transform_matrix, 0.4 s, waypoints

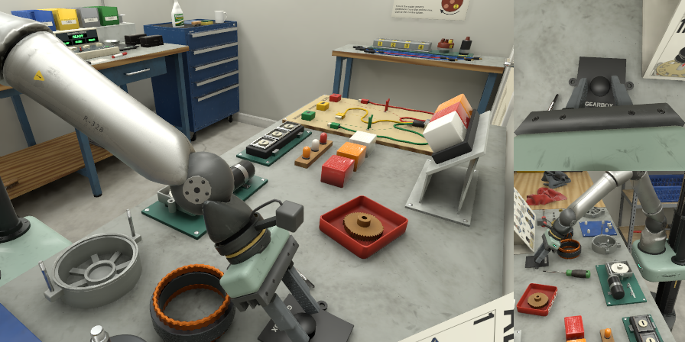R 665 237 27, 62 11 -78, 17 -99 0, 39. Base. Camera 784 -44 415, -50 72 -48, 82 57 0
matrix: 0.765 0.170 0.621 0.665 0.133 -0.985 0.106 0.237 0.630 0.002 -0.777 0.027; gripper: 0.039
base: 0.000 0.000 0.000

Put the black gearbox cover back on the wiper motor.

matrix: 0.760 0.171 0.627 0.665 0.132 -0.985 0.108 0.237 0.636 0.000 -0.771 0.033; gripper: 0.028
